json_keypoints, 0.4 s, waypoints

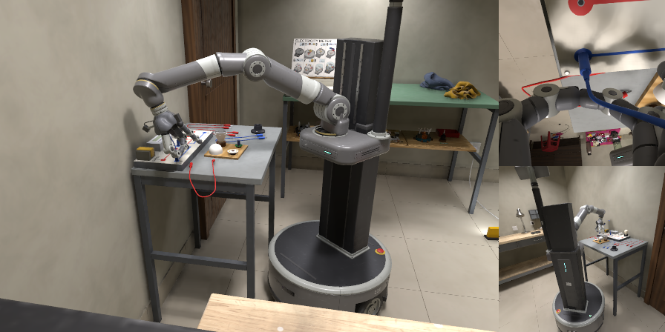R 651 -212 864, -29 23 -93, -79 -60 10, 0, tips 0 -12 157, 30 95 176, 0 5 157, -30 106 172. Base. Camera 1254 1045 1396, -54 -74 -39, -80 59 -1
{"arm": {"points": [686.4, -239.7, 975.6, 659.2, -206.3, 863.2, 643.3, -218.3, 865.3], "thumb": [0.0, -12.5, 157.2], "index": [30.3, 94.6, 175.8], "middle": [0.0, 5.2, 157.0], "ring": [-30.3, 105.6, 171.9]}, "base": [0.0, 0.0, 0.000]}

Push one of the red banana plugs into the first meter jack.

{"arm": {"points": [686.0, -238.3, 993.5, 659.3, -206.2, 880.6, 643.5, -218.3, 882.7], "thumb": [0.0, -14.0, 156.2], "index": [30.3, 110.4, 167.8], "middle": [0.0, 8.7, 157.5], "ring": [-30.3, 115.1, 164.9]}, "base": [0.8, 0.0, 0.001]}
